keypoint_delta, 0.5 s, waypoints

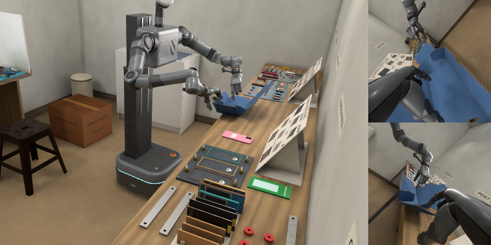R 219 640 1625, 42 89 18, 66 -44 61, 46, tips 16 4 124, 27 88 125, 6 44 75, -13 40 67. L 379 676 1882, 26 96 -11, 24 5 97, 60, tips 17 6 124, 28 -99 125, 6 -44 75, -13 -40 66. Base. Camera 1574, 3 43 90, 100 -7 0

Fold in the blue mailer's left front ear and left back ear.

R585462587462501442456537475t500500500i500500500m500500500r500500500 L532480557437511520485506501t500506499i500495499r500500500 B500500500
